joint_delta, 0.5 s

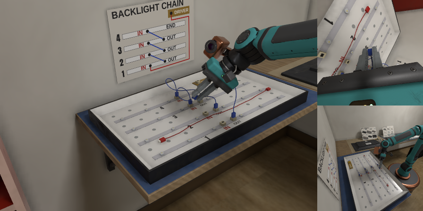R joints 33 -8 117 47 53 2, 626 -208 135, 64 29 -71, 59 40 70, 12. Camera 276 534 554, 49 -72 -48, -84 -53 -7

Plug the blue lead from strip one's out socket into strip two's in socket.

R481477522403373391488
